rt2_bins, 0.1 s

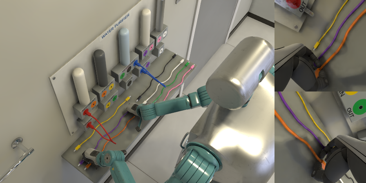R 464 -54 897, -2 -26 -97, 100 -9 0, 6, tips 18 32 106, 18 62 108, 6 44 74. L 473 288 899, 12 26 -96, -99 1 -12, 5, tips 18 -32 106, 18 -62 108, 6 -44 74. Base. Camera -44 611 2273, 35 -47 -81, -80 -61 0

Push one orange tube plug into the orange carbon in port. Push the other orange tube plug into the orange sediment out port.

0 128 128 128 127 127 128 249 128 130 128 129 126 128 128 128 128 128 128 128 129 134 128 250 128 126 127 128 130 128 128 128 128 128 128 128
